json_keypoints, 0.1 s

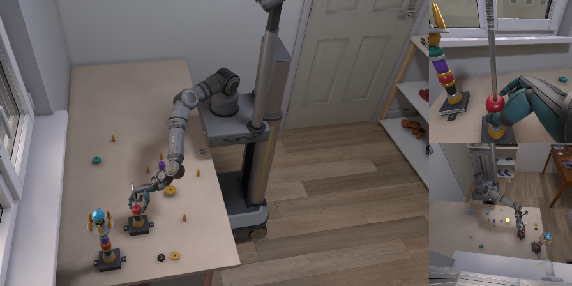R 522 499 125, 36 60 -71, 86 -51 0, 25, tips 12 13 104, 12 63 105, 6 38 52. Base. Camera 477 1490 1453, -18 -69 -70, -98 20 5
{"arm": {"points": [478.3, 426.7, 210.4, 502.2, 510.8, 125.2, 540.9, 487.7, 125.2], "thumb": [12.3, 12.9, 104.3], "index": [12.4, 63.2, 105.5], "middle": [5.6, 38.0, 52.3]}, "base": [0.0, 0.0, 0.000]}

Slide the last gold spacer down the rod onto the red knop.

{"arm": {"points": [478.1, 426.5, 210.8, 498.4, 512.8, 125.6, 544.4, 485.3, 125.6], "thumb": [12.3, 8.1, 104.3], "index": [12.4, 69.8, 105.4], "middle": [5.6, 37.0, 57.3]}, "base": [0.1, 0.0, 0.000]}
